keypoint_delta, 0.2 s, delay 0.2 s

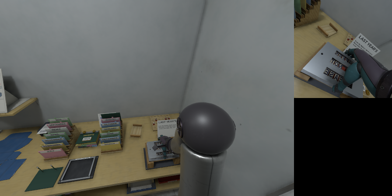R 107 676 397, -5 100 0, -15 -1 99, 96, tips 15 -18 119, 21 113 120, 4 112 122, -13 112 119, -29 105 102. Base. Camera 785, 0 54 84, 100 0 0

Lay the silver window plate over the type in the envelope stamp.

R500510500499500500499500500t498505501i500495502m500498500r500495502l500500500 B500500500
